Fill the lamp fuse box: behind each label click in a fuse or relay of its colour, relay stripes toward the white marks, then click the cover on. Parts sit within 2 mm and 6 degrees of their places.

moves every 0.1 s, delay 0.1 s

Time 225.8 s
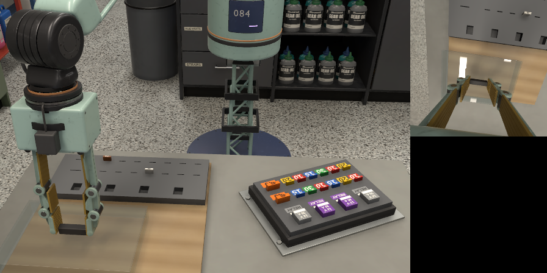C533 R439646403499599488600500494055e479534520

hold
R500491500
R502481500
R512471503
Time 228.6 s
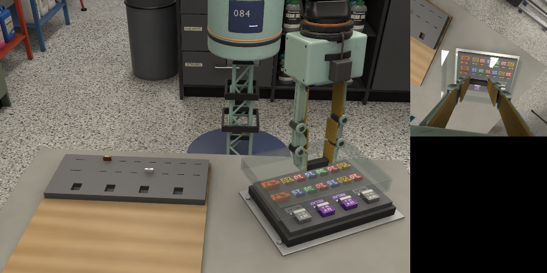C533 R558631433503599488593501537055e549467530

R505509502
R500505500
hold
hold
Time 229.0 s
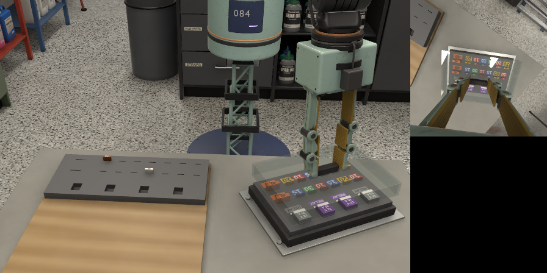C533 R561634434504599488593500537055e549469529

hold
hold
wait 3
R500505501
R500510501
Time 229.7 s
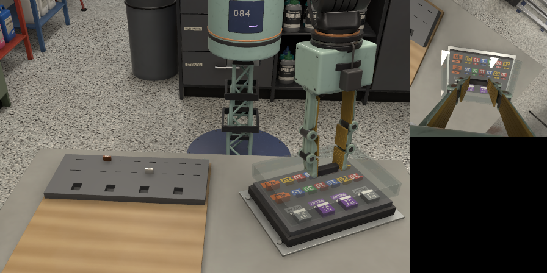C533 R561635434504599489593500537055e549469529

R500512500
R500509500
R500508500
R500509500
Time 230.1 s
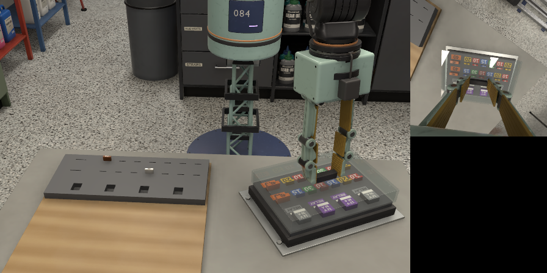C533 R561639434504599489593500537055e549472527

R500509500
R500509500
R500511500
R500515500
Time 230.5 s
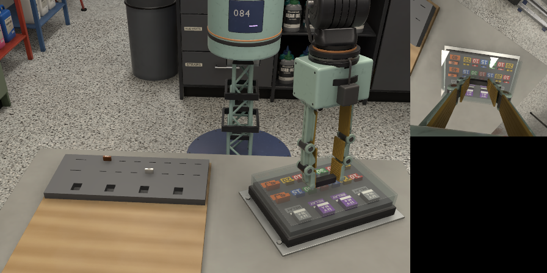C533 R561642434504599488593500537055e549474526

R500518500
R500519500
R500520500
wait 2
R500512500
R500506500
